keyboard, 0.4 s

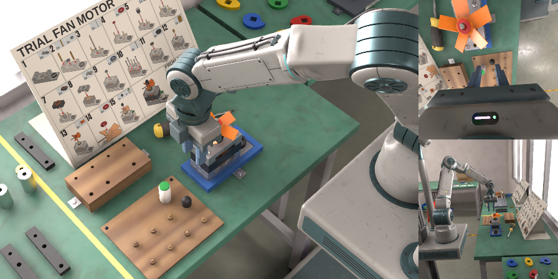R -26 965 728, 0 100 0, 64 0 -77, 31. Base. Camera 1117, 0 78 62, 100 0 0

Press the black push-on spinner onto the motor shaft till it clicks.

> a16 f68 s28 e3
